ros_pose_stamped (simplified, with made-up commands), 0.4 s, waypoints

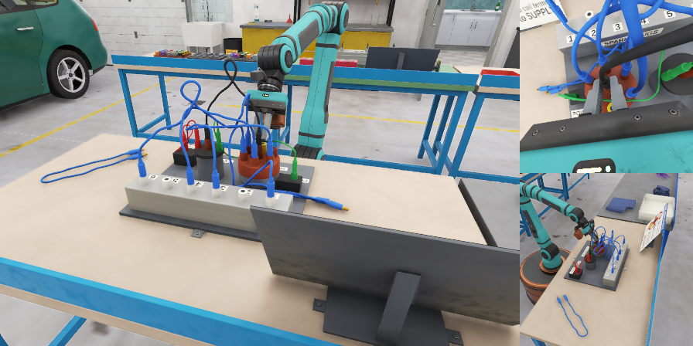R 566 -44 149, 64 2 -77, 7 -100 3, 15. Base. Camera 1303 219 485, -81 -29 -50, -34 94 0
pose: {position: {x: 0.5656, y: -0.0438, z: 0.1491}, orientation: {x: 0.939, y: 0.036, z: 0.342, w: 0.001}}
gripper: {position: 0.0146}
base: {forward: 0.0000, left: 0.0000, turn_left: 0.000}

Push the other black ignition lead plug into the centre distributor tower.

pose: {position: {x: 0.5660, y: -0.0438, z: 0.1388}, orientation: {x: 0.944, y: 0.036, z: 0.327, w: 0.001}}
gripper: {position: 0.0004}
base: {forward: -0.0001, left: 0.0006, turn_left: 0.000}
